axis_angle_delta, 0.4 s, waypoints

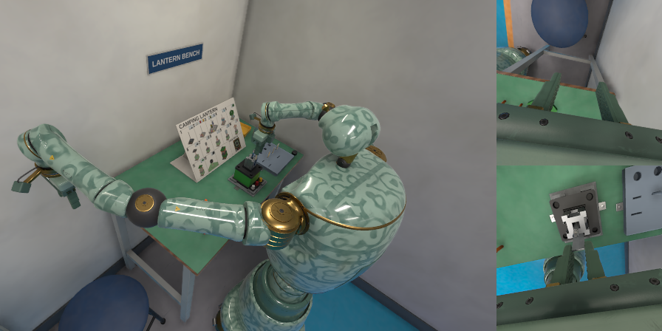R 446 -98 214, 2 -1 -100, 26 -96 1, 18. L 521 613 255, 0 0 -100, 97 25 0, 54. Base. Camera -92 611 923, 46 -57 -67, -63 -75 20

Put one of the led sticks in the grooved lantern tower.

right position: 0.0 -0.1 -0.4; rotation: -0.64 0.76 -0.06 0.5; gripper: 1.4
left position: 0.0 0.1 0.0
base: 0.0 0.0 0.0
